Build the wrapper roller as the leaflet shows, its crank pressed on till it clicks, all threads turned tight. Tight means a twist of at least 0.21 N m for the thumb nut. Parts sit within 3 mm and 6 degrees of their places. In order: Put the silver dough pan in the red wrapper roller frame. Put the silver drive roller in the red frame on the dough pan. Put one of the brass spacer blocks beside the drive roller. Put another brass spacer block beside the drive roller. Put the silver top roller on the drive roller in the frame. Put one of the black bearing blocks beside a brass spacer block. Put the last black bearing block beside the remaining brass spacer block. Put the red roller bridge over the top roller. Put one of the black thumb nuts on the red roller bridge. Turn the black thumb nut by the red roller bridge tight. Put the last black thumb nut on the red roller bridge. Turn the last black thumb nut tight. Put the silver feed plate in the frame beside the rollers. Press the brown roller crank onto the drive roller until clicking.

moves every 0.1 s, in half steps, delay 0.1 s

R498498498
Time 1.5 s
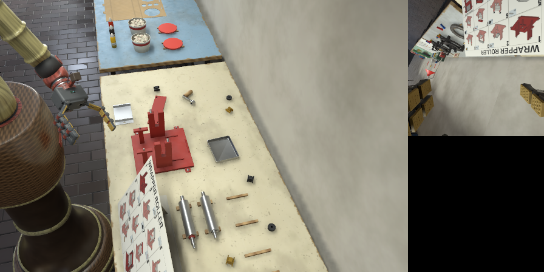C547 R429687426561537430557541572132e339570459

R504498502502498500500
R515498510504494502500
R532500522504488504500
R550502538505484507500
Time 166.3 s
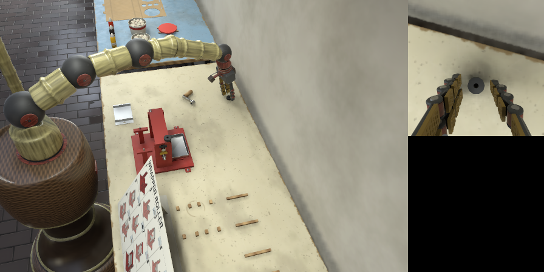C547 R546780585520597513554500416047e448678521

hold
hold
R498496496
hold
R496496496500500500470
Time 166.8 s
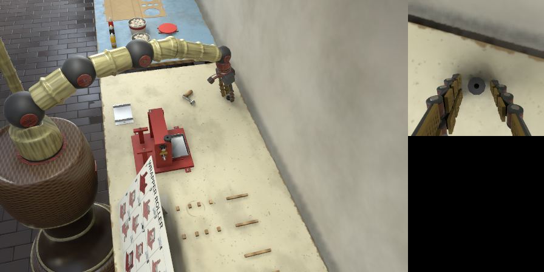C547 R546781585520597513554500416047e448679521

hold
R496494498
hold
hold
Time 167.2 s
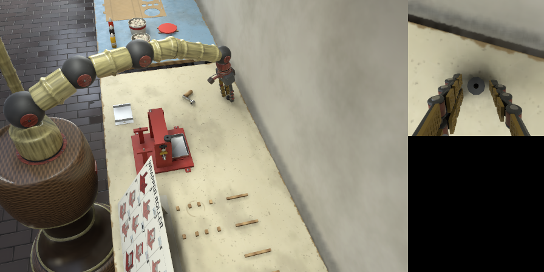C547 R546781585520597513554500416038e448679521

hold
hold
hold
hold
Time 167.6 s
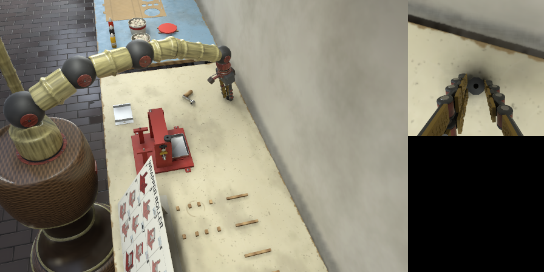C547 R546781585520597513554500416027e448679521

hold
R496494496
R495484493500498500500
R491472491500496498500
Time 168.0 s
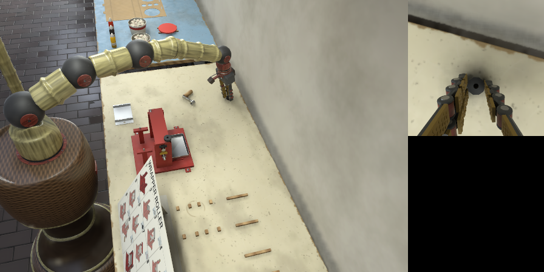C547 R546781585520597513554500416027e448678521

R478456481501488494500
R463444470499480490500
R450436458497474488500
R439438451498468486500
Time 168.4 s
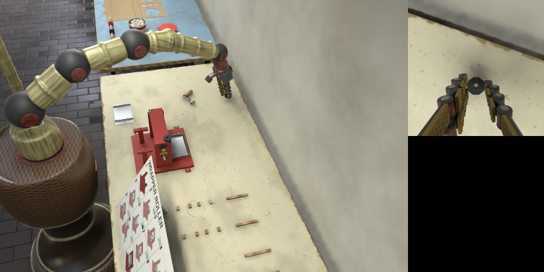C547 R541772581524596515563496422027e441657516

R434442444496464483500
R430440440494462481500
R424440437492460481500
R421440435490458483500
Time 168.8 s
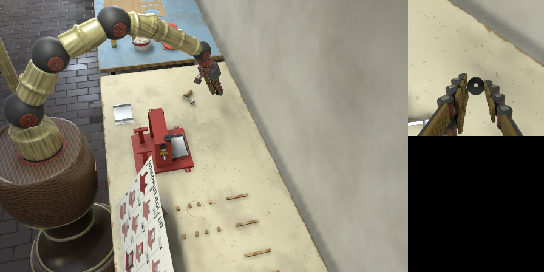C547 R526759568533592521581484443027e427633506

R419444433487456489500
R419446431483456494500
R417450430482454500500
R417452430481454506500
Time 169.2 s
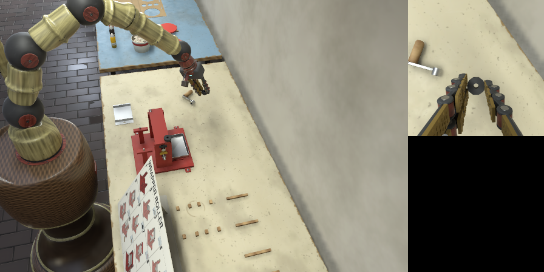C547 R508748554534591523592472475027e412617494

R415454430481452510500
R413454430481452512500
R413454430483452512500
R413452430485450510500
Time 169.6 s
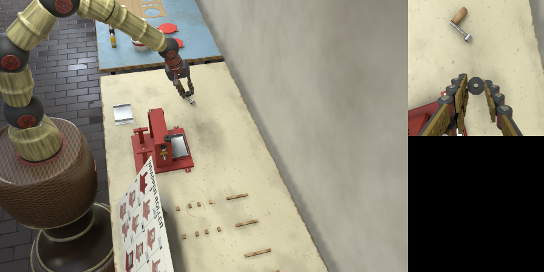C547 R489738539521595521596476513027e399607484

R415456430489450513500
R415460428490450517500
R419472433494450521500
R424486437495454524500
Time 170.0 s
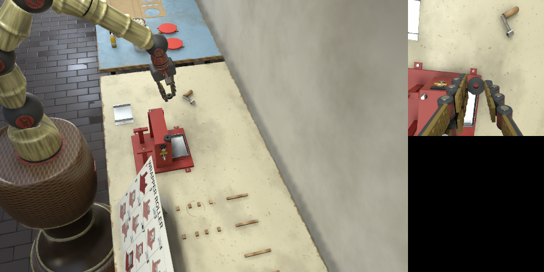C547 R471730524505598519586486549027e388601475

R437502449497462524500
R452510462500470522500
R469514474502480516500
R483512486501490510500
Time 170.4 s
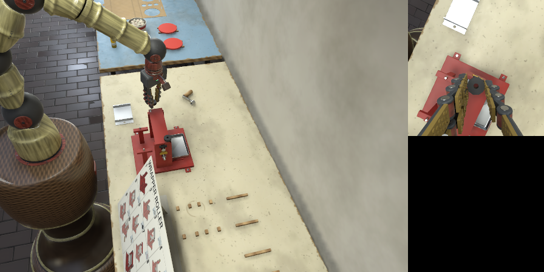C547 R458731514485597517571499570027e389601474

R493508493
hold
hold
R498496496
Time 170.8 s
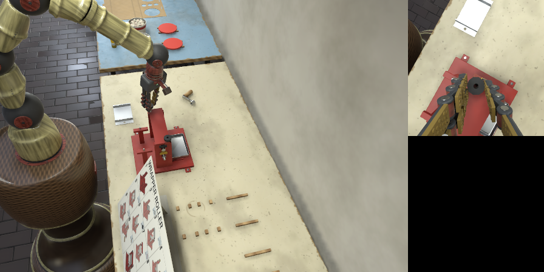C547 R457733513482597516569501572027e390602474

hold
hold
R500498498
hold
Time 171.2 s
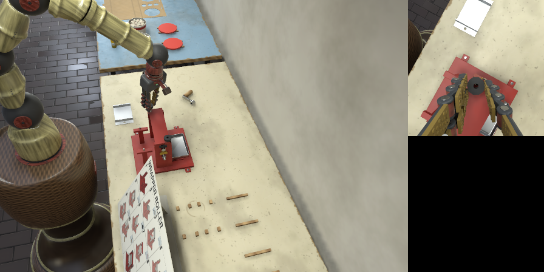C547 R457733513482597516569501572027e391602474

hold
hold
R500498496
R500500496
R500504498
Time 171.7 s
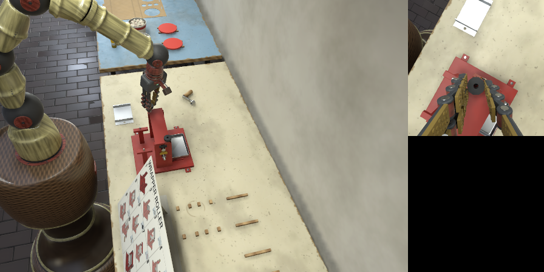C547 R457733513482597516569501572027e391602474

R500508500
R498508498
R498508498
R498506498
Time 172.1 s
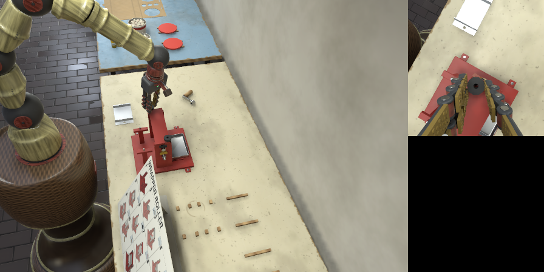C547 R457736513482597516569501572027e392603474

R498508498
R500506496
R498496498
hold
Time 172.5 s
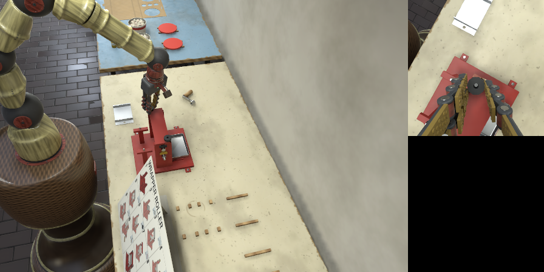C547 R457737513482597517569501572027e393603475

hold
hold
hold
hold
R500498496502510498500
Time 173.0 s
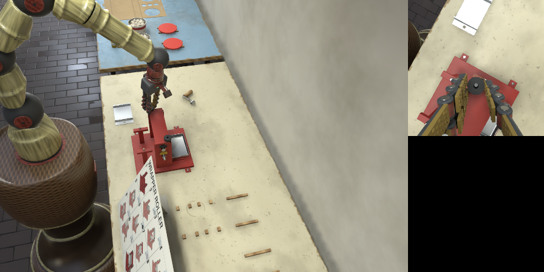C547 R457737513482597516570501572027e393603475

R498498496502522498500
R498498496500532500500
R498498496500536500500
R498498496500542500500
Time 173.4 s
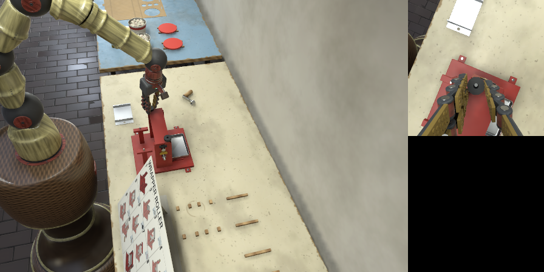C547 R457737513485597520581500558027e390602473

R498498496500546500500
R498498496500548500500
R498498496500552500500
R498498496500554500500
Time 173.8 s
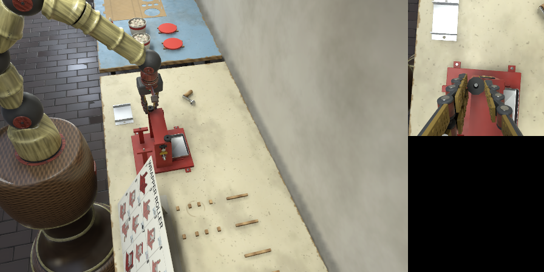C547 R457737513493597524596500527027e385601471

R496498496500556500500
R496498496500560500500
R496498498500566500500
R496498498500572500500
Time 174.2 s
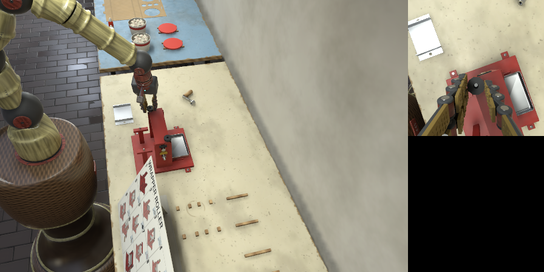C547 R456737513504597524598500483027e379599470

R496498498500574500500
R498498498500574500500
R498498498500574500500
R498498498500572500500
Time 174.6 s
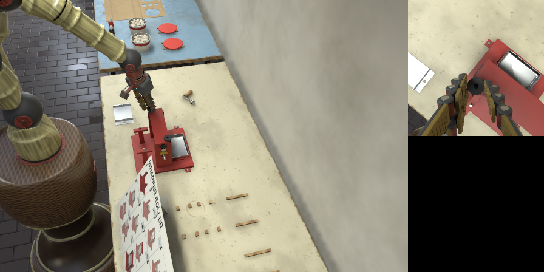C547 R455737513517597518574500433027e375597470

R498498498502570500500
R498498498502568500500
R498498500502568500500
R498498500502570500500
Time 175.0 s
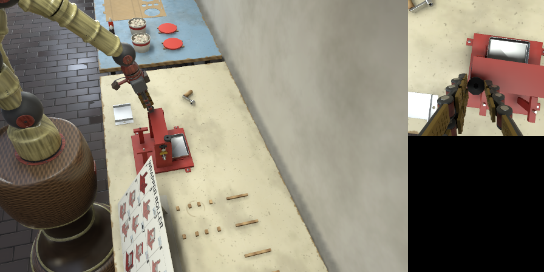C547 R455737513523597507530499405027e374596472

R500500500502574500500
R500500500502576500500
R500500500502578500500
R500500498502578500500
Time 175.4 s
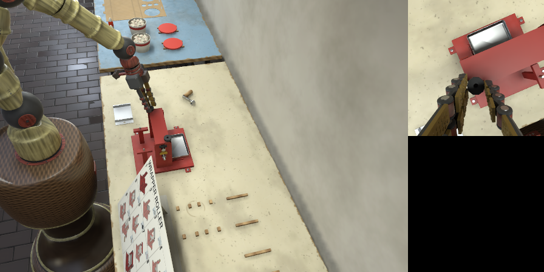C547 R455737514523597493475499403027e377598476

R500500498502578500500
R502498498502578500500
R502498498502578498500
R502498498502576498500
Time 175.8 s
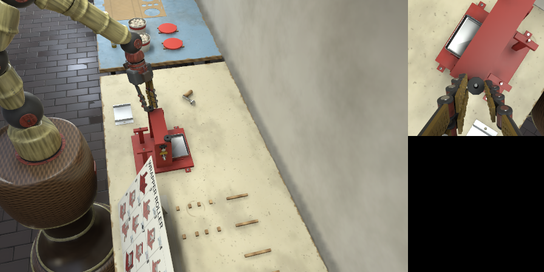C547 R456737515515597481425499434027e382601481

R502498498500568498500
R500496496500556498500
R500494496500544498500
R500492496500530498500
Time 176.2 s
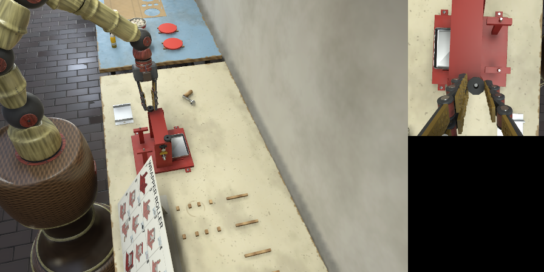C547 R456737515505597476403499476027e387603484

R500492496500514498500
R498490496
hold
hold
R498496498500500500500
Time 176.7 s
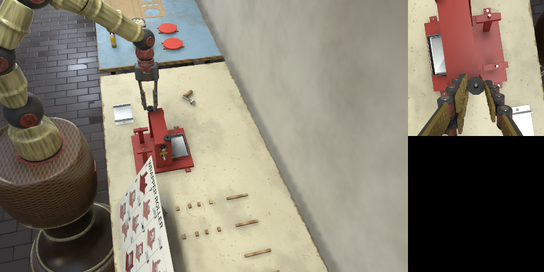C547 R456737515503597476401499485027e387603484

hold
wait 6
R498498498500500500511
hold
hold
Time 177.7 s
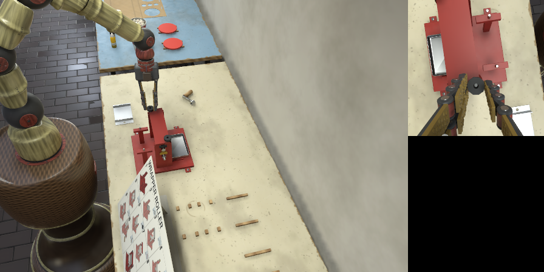C547 R456737515503597476401499485027e388603484

hold
hold
hold
hold
hold
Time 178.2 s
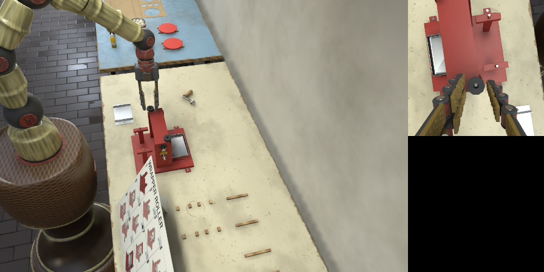C547 R456737515503597476401499485038e388603484

R498496498500496500500
R498494496502472500500
R499492494502442500500
R497492494506418503500
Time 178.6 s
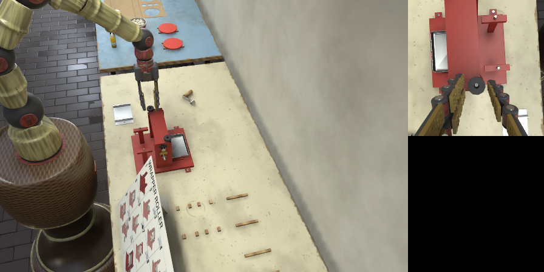C547 R456737515508597478407499464038e385602483

R497496494510404505500
R499498494509404507500
R501500494507408511500
R502500496505412513500
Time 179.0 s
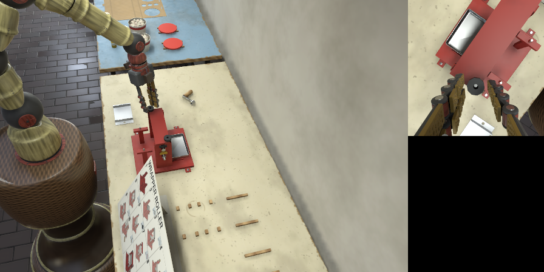C547 R456737514513599492453499412038e380599477

R502500498504412515500
R500498496502410514500
R500498496501402512500
R498498496497396512500
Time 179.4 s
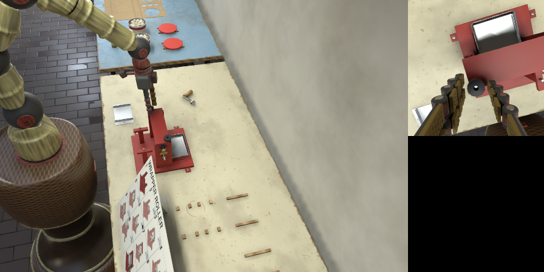C547 R457737514505600500521499402038e383599476

R498498498497392508500
R498498498498392504500
R498496498498392500500
R498496498500392500500
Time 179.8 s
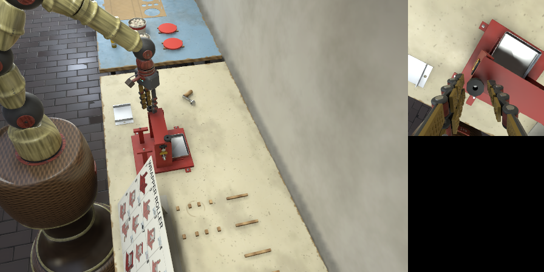C547 R457737514500600500585500448038e385600477

R498496498500392500500
R500498498500392500500
R500498498500392500500
R498496498500392500500
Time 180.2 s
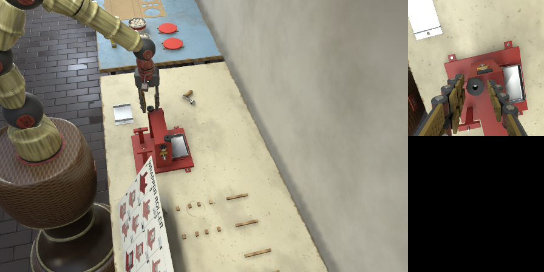C547 R457737514500600500596500527038e386600477

R498496498500392498500
R498496498500392498500
R498498496500392500500
R498498498500394500500
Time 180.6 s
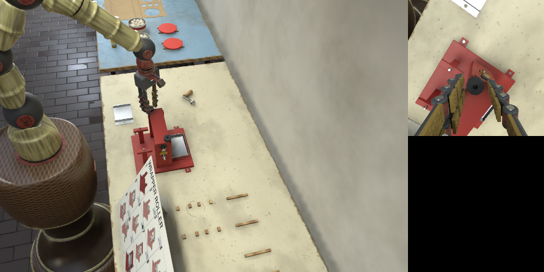C547 R457737514500600500546500589038e386600477

R498496498500404500500
R498496498500420500500
R498496498502452500500
hold
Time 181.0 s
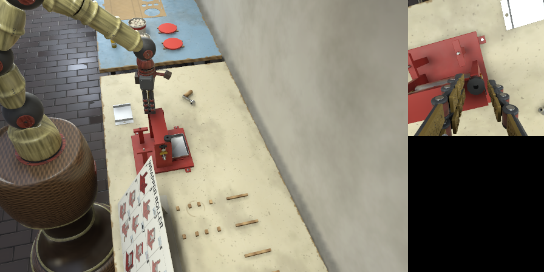C547 R457737514499600501490499599038e386600477

R498498496500498500500
hold
R498496498500500500480
hold
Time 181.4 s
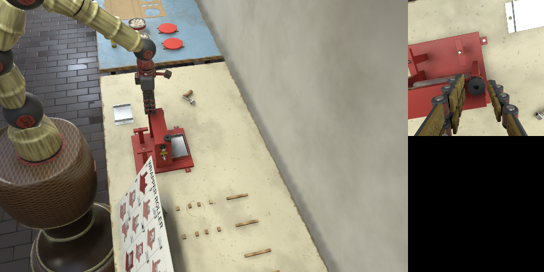C547 R457737514499600500489500599038e386600477

hold
hold
hold
hold
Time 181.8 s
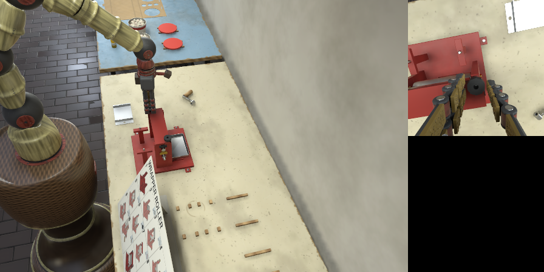C547 R456737514499600500489499599029e386600477

hold
hold
hold
hold
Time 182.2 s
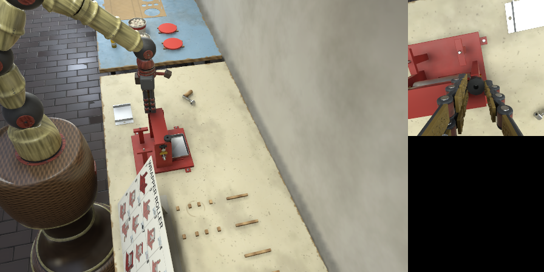C547 R456737514499600500489499599027e386600477

R498498498500504500500
R498498498500532500500
R498498498500566500500
R498498498500592500500
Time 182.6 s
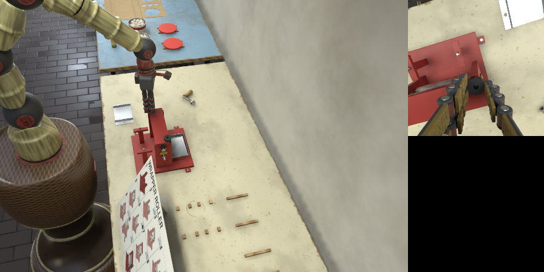C547 R456737514499600500514500599027e386600477

R498498498500608500500
R498498498500616500500
R498498498500618500500
R498498498500618500500
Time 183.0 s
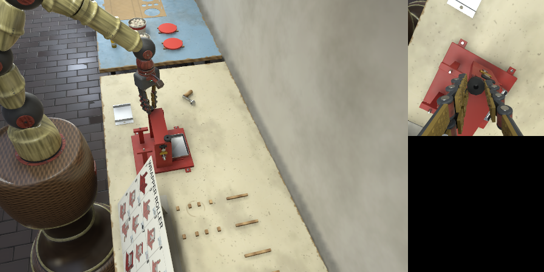C547 R456737514500600500584500555027e386600477

R498498498500616500500
R498498498500616500500
R500498498502614500500
R500498498502588500500
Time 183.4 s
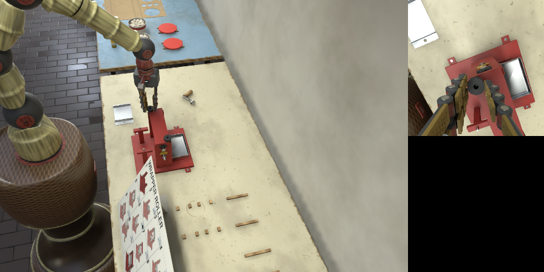C547 R456737514500600500596500471027e386600477

R500498498500558500500
R500498498500542500500
R500498498500540500500
R500498498500540500500
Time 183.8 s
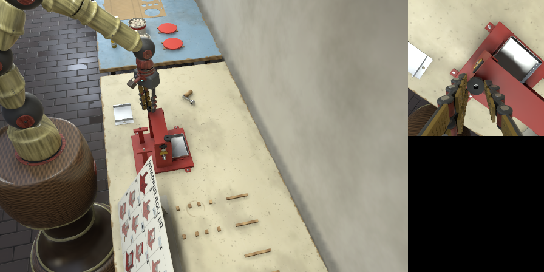C547 R456737514500600500578500437027e386600477

R500498498500542500500
R500498498500568498500
R500498498500594498500
R500498498500584500500
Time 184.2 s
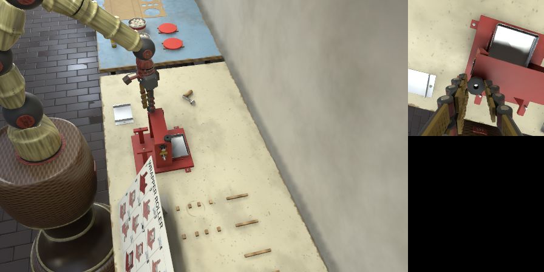C547 R456737514500600500538500407027e386600477

R500498498500558500500
R500498496500542498500
R500498496500538498500
R500498496500538500500
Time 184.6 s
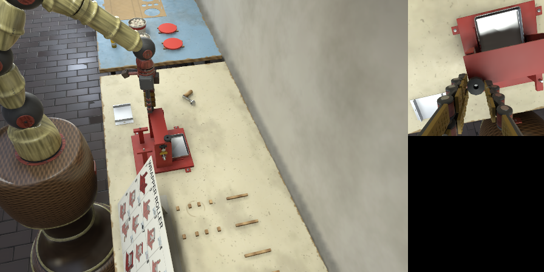C547 R456737514500600500501500400027e386600477

R500498496500542500500
R500498496500568498500
R500498496500600498500
R500498496500614500500
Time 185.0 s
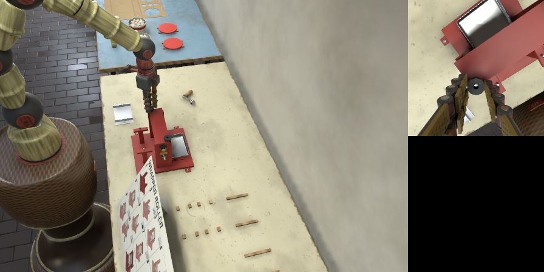C547 R456737514500600500450500413027e386600477

R500498496500616500500
R500498496500618500500
R500498496500618500500
R500498496500618500500
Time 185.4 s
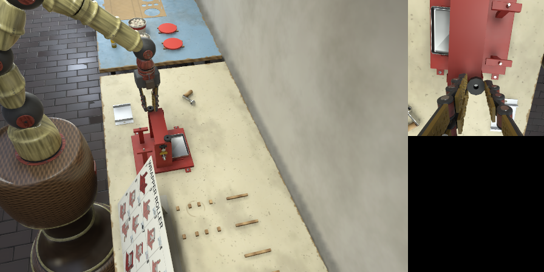C547 R456737514499600500401499484027e386600477

R498498496500616500500
R498498496500604500500
R498498496500586502510
R498498496500552502508
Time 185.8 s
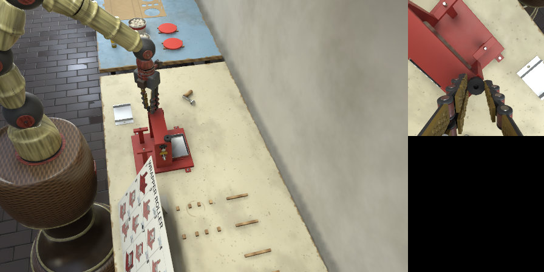C547 R456737514499600500418499557027e386600477

hold
R498498496500502500500
hold
hold
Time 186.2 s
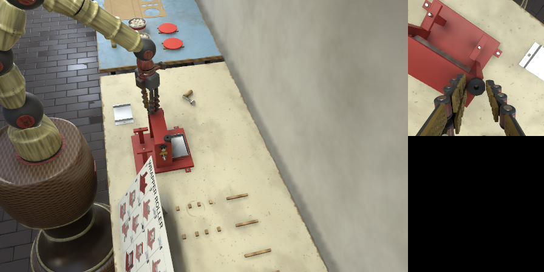C547 R456738514499600500423499564035e386600477

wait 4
R498496498
hold
hold
R498498498500466500500
R498498498500430500500
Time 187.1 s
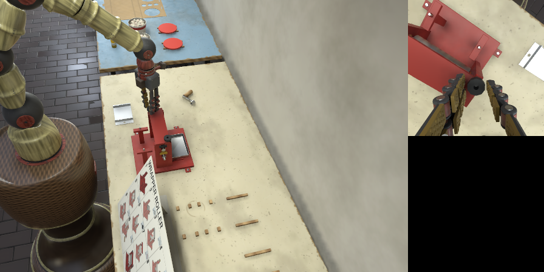C547 R456738514499600500417499556035e386600477

R498496498500406500500
R498496498502392500500
R498496498502384500500
R498498498500384500500
